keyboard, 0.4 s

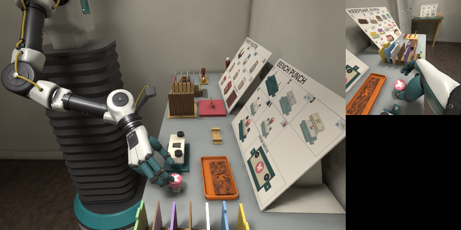R -36 383 417, 64 77 -7, -10 0 -100, 52, tips 15 13 124, 24 80 125, 7 81 125, -10 41 66, -21 39 60. Base. Camera 460, -3 47 88, 100 7 0

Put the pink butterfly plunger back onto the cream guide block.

> d6 f28
